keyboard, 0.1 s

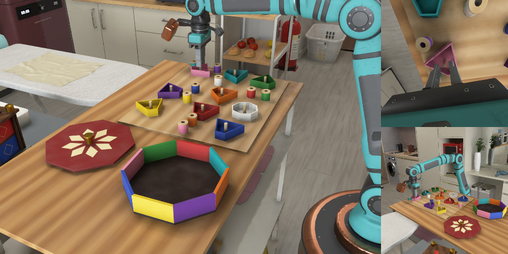R 27 525 1352, 0 100 0, -39 0 -92, 22. Base. Camera 579, -1 52 86, 100 2 0

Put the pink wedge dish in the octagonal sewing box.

> f3
